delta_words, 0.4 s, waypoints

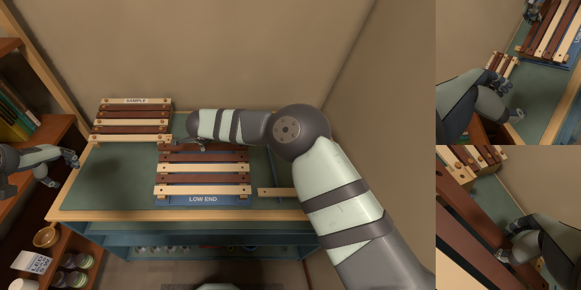R -53 543 471, 1 100 -1, -1 1 100, 25, tips 12 21 104, 20 58 105, 6 59 105, -9 36 47. L -378 413 264, 1 100 1, -34 1 -94, 45, tips 13 -11 104, 18 -68 105, 3 -68 106, -11 -68 102. Base. Head 0 49. Camera 670, 0 75 66, 100 0 0

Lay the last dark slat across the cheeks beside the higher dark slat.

R right 0 close 14t501515496i499493498m499494498r500500500 L right 0 tipaway 0 open 1t500500500i500500500m500500500r500500500 B500500500 E500499
